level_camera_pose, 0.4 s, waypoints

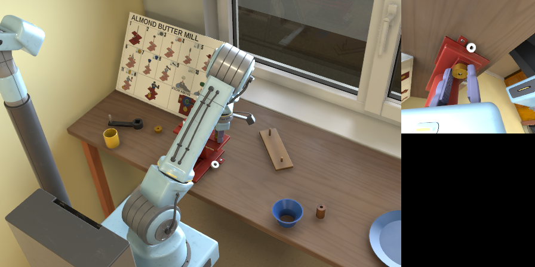R -22 1172 1221, -12 99 -3, 19 0 -98, 28. Camera 1295, -5 68 73, 100 7 0
R495793555488599497519500402028

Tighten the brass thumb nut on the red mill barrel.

R492793556491599508433500426000
